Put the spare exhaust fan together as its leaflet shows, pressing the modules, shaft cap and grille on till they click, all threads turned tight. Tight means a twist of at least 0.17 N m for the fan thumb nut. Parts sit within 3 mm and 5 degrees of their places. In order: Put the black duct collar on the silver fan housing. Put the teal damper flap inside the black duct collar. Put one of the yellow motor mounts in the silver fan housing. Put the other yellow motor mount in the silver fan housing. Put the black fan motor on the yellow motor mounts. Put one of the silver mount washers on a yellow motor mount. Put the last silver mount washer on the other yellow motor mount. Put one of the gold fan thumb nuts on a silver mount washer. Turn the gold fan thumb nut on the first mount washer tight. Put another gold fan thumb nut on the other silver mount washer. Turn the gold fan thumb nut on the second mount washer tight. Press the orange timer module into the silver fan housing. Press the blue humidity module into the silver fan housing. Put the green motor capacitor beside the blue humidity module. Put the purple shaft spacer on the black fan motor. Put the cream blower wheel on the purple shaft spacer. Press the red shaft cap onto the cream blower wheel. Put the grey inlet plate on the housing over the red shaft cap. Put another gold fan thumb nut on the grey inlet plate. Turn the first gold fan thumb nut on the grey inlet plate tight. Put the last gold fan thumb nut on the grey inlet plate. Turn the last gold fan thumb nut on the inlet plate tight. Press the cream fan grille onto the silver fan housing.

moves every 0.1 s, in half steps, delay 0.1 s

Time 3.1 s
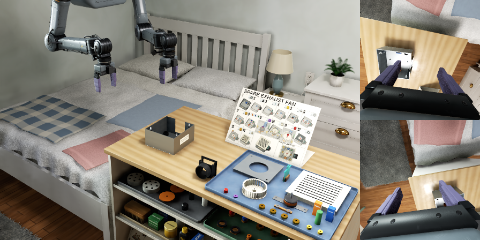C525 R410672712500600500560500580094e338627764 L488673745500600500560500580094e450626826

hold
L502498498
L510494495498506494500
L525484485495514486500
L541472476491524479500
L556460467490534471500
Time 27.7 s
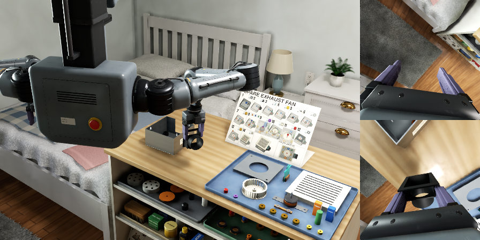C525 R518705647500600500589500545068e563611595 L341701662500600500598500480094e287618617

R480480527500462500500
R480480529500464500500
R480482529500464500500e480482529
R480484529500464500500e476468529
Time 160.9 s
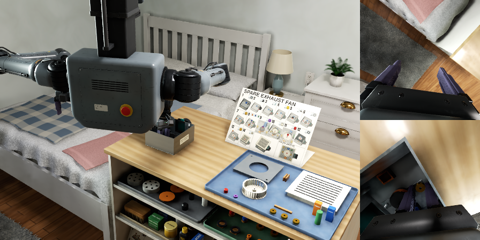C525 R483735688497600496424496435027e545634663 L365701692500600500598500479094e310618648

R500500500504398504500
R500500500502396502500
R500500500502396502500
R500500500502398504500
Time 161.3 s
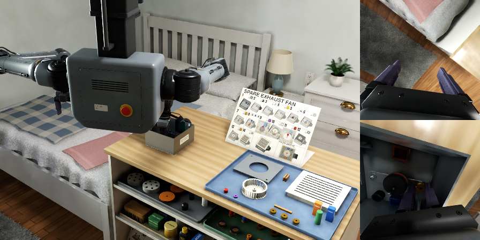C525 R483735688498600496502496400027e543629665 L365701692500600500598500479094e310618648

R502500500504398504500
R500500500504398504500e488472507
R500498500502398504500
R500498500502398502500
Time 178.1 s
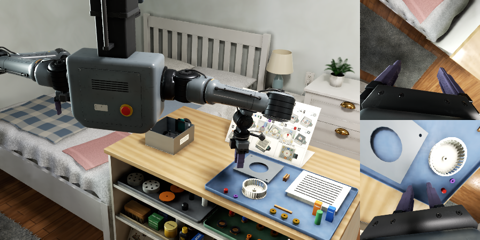C525 R570722612500600498511498401034e585623552 L365701692500600500598500479094e310618648

R549516407500478500500
R547514407500480500500e438486420
R545514406500480500500e438486430
R545516406502478500500e445484443
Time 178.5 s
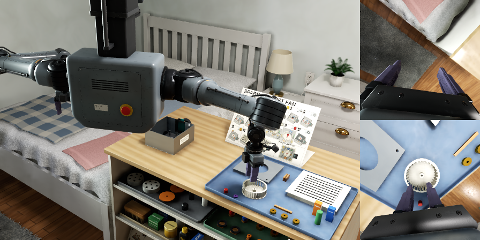C525 R580726591500600499526499403034e572620531 L365701692500600500598500479094e310618648

R549516407502478500500e452482455
R547520407500478500500e458482464
R545524410500480498500e467488474
R541528418500482498500e477498483
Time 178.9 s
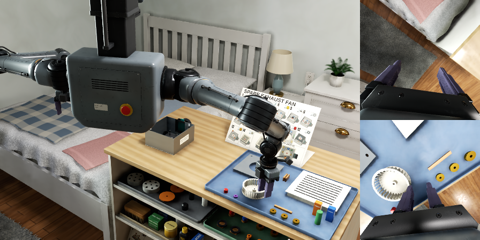C525 R590730571500600500542500409034e561616521 L365701692500600500598500479094e310618648

R534530432500484500500
R520520463500490500500
R507508488
hold
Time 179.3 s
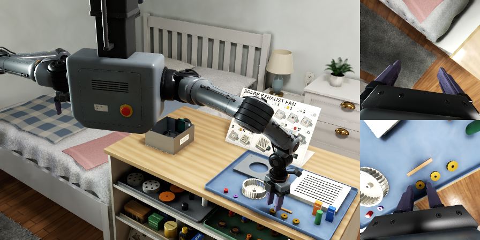C525 R596735559500600500550500414034e558616519 L365701692500600500598500479094e310618648

hold
R500510500
R502522500
R502528502
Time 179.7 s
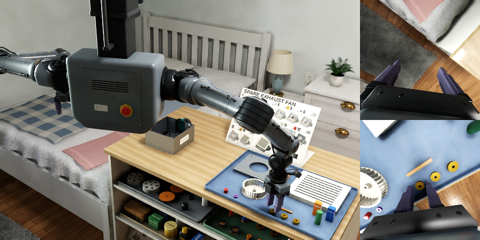C525 R596737559500600500550500413034e558617519 L365701692500600500598500479094e310618648

R500526500
R500514500
hold
hold
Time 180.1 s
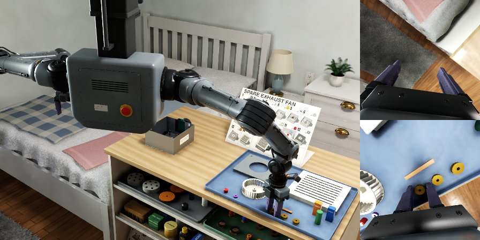C525 R596741559500600500550500413034e560619521 L365701692500600500598500479094e310618648

R500500500500500500466
hold
hold
hold
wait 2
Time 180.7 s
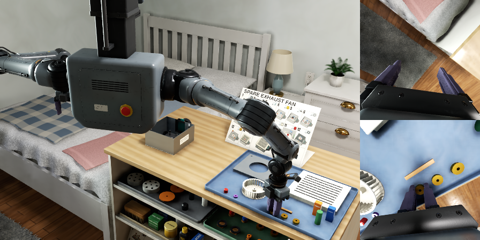C525 R596741559500600500550500413023e560619521 L365701692500600500598500479094e310618648

hold
hold
R498476502e488492491
R495452510
R482450537500496500500
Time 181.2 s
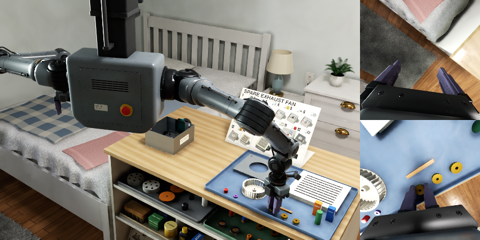C525 R596737559500600500550500413022e559618520 L365701692500600500598500479094e310618648

R468458566500492500500
R461468586500488500500e521500517
R457476592500488502500e533506526
R455480594500488502500e542512536
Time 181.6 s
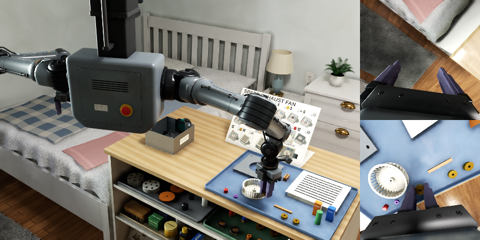C525 R589729574501600500556500417022e561615521 L365701692500600500598500479094e310618648

R455484596500488500500e549512547
R454486598500488500500e557516559
R455484596500490500500e556518565
R455486596500490500500
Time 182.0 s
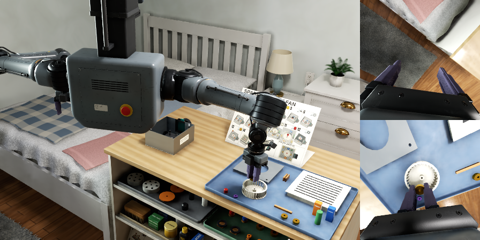C525 R579725596500600500563499422022e572618531 L365701692500600500598500479094e310618648

R455486594500488502500
R451486593500488502500
R449486593500488500500
R447486591500488500500
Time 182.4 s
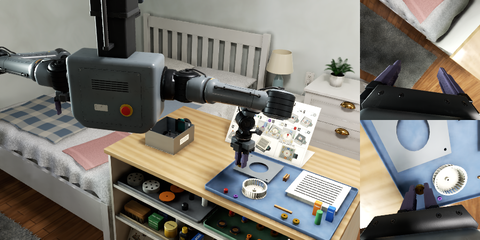C525 R569722616500600499569500428022e584621550 L365701692500600500598500479094e310618648

R447484589500488500500
R443484587500488502500
R441486587500488502500
R439486585500488500500
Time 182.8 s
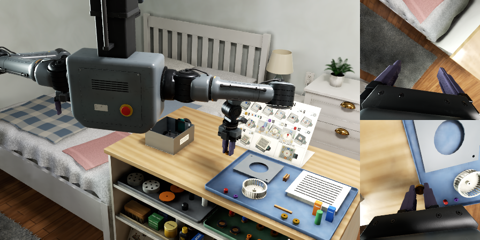C525 R557719636500600499576500435022e592623575 L365701692500600500598500479094e310618648

R437484585502488500500e495494624
R435486584500490500500e487490621
R437484585500490500500
R435486582500488500500e468488614
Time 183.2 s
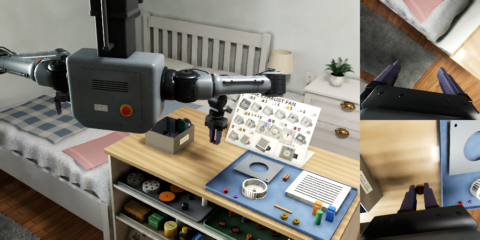C525 R544715655500600499581500441022e592622603 L365701692500600500598500479094e310618648

R435486582500488500500e460472610
R435484584502488500500e450464605
R437484585502488500500e447468595
R437484583500488500500e439482589
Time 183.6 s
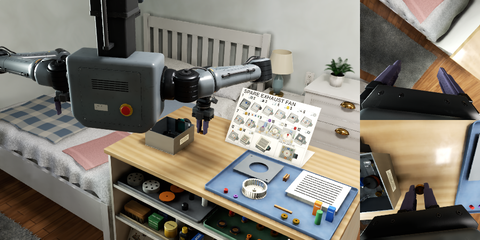C525 R528712676500600500587500450022e580616633 L365701692500600500598500479094e310618648

R437486583500488500500e437484581
R435490582500488500500e425474580
R437492585500488500500e422472574
R437496587502490500500
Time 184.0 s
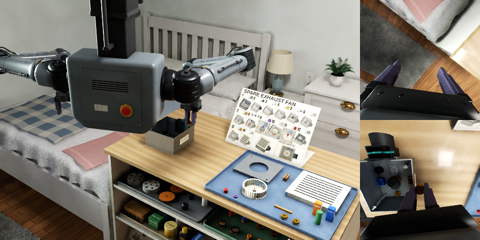C525 R516710692500600499590499457022e568612647 L365701692500600500598500479094e310618648

R437502581502490500500
R446512569500490500500
R457526556500492500500
R474544537
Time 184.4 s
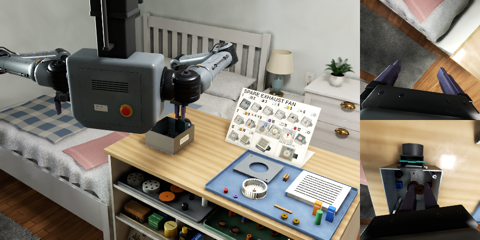C525 R503711709500600499593499464022e551612660 L365701692500600500598500479094e310618648

R487560517502498500500
R496570506
R500572502
R500560500
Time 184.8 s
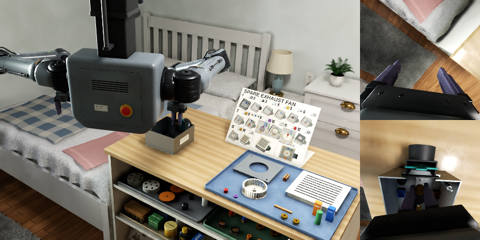C525 R501727713500600499594499466022e543622665 L365701692500600500598500479094e310618648

R500542500
R502522500
hold
R500500500
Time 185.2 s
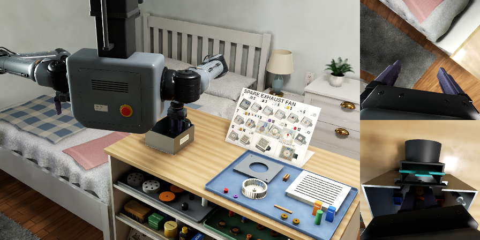C525 R501733713500600500594500466022e542626665 L365701692500600500598500479094e310618648

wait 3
R500502500
R500506500
R500508500
R498508500500498500500
R500508500
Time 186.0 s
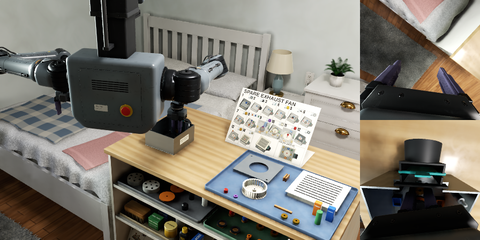C525 R501734713500600500594500466022e542627665 L365701692500600500598500479094e310618648

R500506500
R500504500
R500504500
R500504500
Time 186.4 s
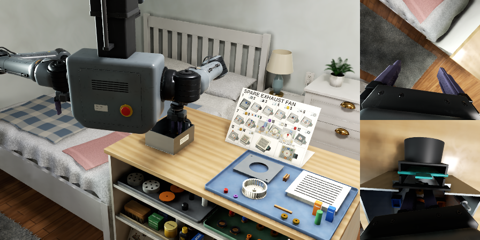C525 R500735713500600500594500466022e542628665 L365701692500600500598500479094e310618648

hold
hold
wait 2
R500502500
R500504500502500498500
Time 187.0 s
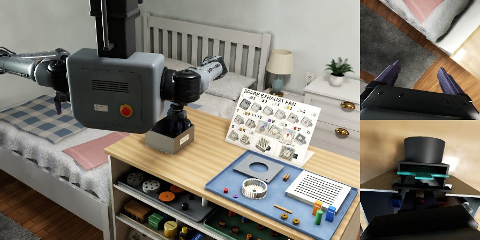C525 R500736713500600500594500466022e541628665 L365701692500600500598500479094e310618648

R500506500504500498500
hold
hold
R500500500502546500500
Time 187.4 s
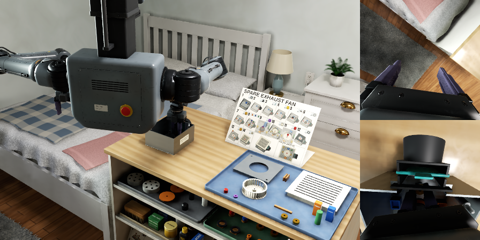C525 R500736713501600501594499466022e542628665 L365701692500600500598500479094e310618648

R500500500502590502500
R500500500502604502500
R500500500502604502500
R500502500502606504500
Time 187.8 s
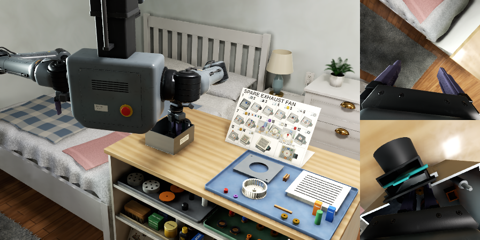C525 R500736713502600501556500417022e543633664 L365701692500600500598500479094e310618648

R500502500504606504500
R500502502504604504500e506522492
R500502502504606504500
R500502502502606502500
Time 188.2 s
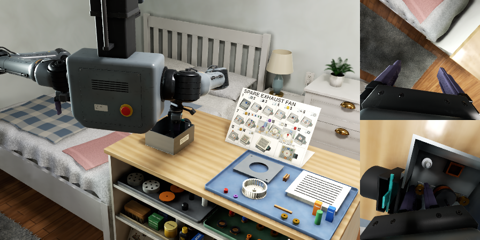C525 R500737713501600502469502405022e545640662 L365701692500600500598500479094e310618648

R500502502502606502500e502512494
R500502502504606502500e502504498
R500502502504598502500e504496498
R500502502502560502500
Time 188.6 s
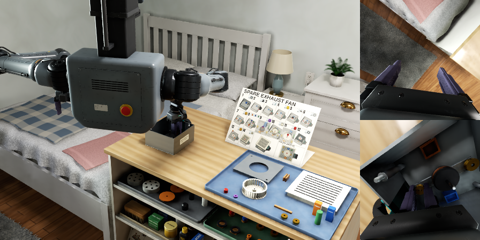C525 R500737713502600502415502447022e545642661 L365701692500600500598500479094e310618648

R500500502502520502500
R500500502502504500500
hold
hold
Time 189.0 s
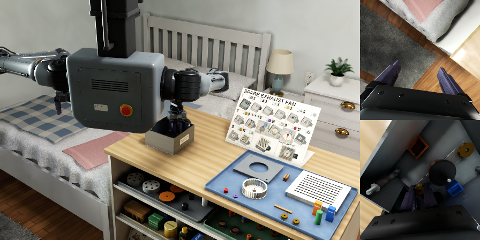C525 R500737713501600502407502463022e545642661 L365701692500600500598500479094e310618648

R500502502500500500510
R500502502500500500508
hold
hold
hold
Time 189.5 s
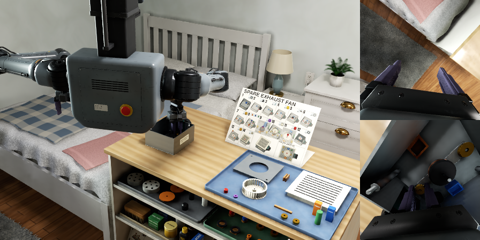C525 R500737713501600502407502463030e545642661 L365701692500600500598500479094e310618648

hold
R500498500500492500500
R500498500500456500500e502482504
R500498500500418498500
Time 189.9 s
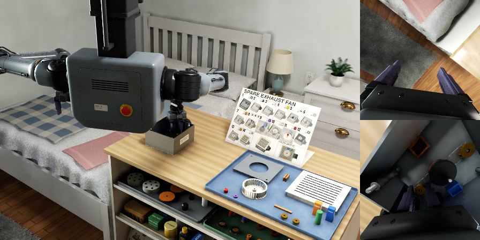C525 R500737713501600502410502457030e545642661 L365701692500600500598500479094e310618648

R500498500498400498500
R500500500498398498500
R500500500500396498500
R500500498498396496500e491470510
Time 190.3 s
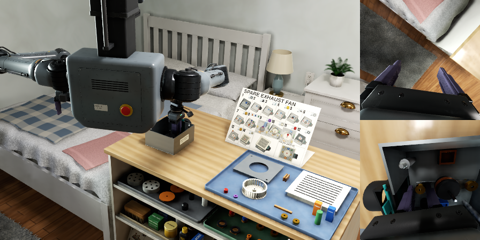C525 R500737713501600502463502407030e544636663 L365701692500600500598500479094e310618648

R500500500498398496500
R500500502498398498500
R500500500498398498500e490470507
R500500500500398498500
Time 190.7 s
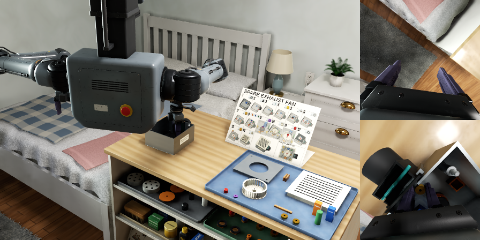C525 R500737713501600502540501408030e542631665 L365701692500600500598500479094e310618648

R500498500500398498500
R500500498498398498500
R500500500498398498500e479466511
R500500502498398498500e484476507 Le500498500
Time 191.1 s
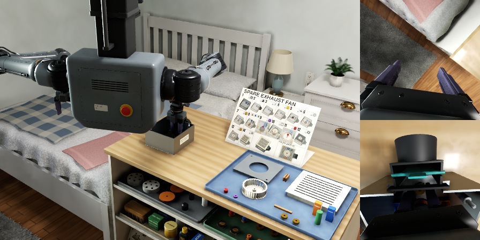C525 R500737713501600502593500463030e540624666 L365701692500600500598500479094e310618648

R500498500498396496500e494492502 Le500496500
R502500498498396496500e500500500 Le500498502
R500500500500398498500e504502500
R500500500498398498500e500498500 Le500498500
